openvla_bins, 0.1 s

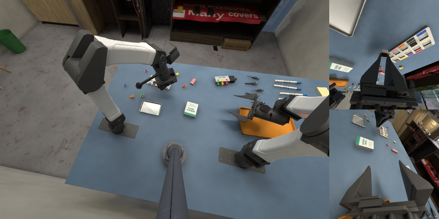R 315 -24 596, -76 -33 57, 26 -94 -21, 75. L -17 -120 717, 26 31 91, -22 -90 37, 15. Camera 1426, 0 -47 -88

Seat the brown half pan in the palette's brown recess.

128 128 128 128 128 128 255 134 120 131 136 132 152 45
